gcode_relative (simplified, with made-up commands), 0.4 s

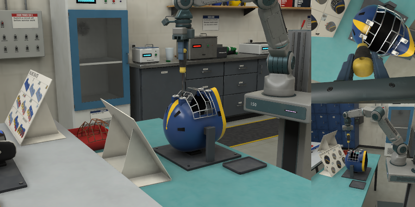R 595 -135 1199, 0 0 -100, -93 -36 0, 31. Base. Camera 1641 933 1331, -63 -75 -22, -77 64 -1

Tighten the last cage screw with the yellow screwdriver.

G91 G1 X1.7 Y-2.1 Z1.2 A-0.1 B0.1 C44.9 S21.6
